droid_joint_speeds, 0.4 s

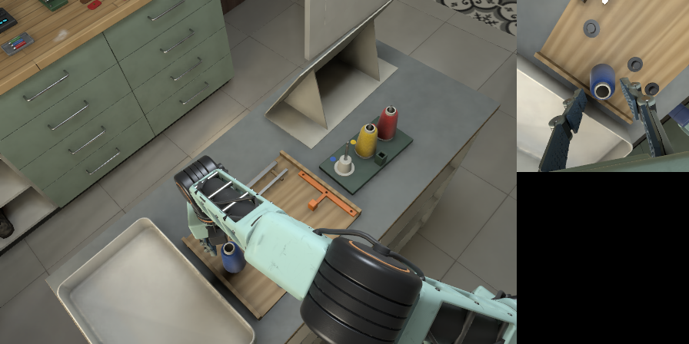R joints -51 42 -46 95 34 58 29, 525 169 124, 0 -1 -100, -58 -81 0, 59. Torso joints 398. Base. Camera 176 304 968, 44 -31 -84, -69 -71 -9

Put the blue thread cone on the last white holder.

[0.02, 0.08, 0.03, 0.04, 0.08, -0.09, -0.06, 0.57, 0.000, 0.000, 0.000, 0.000]
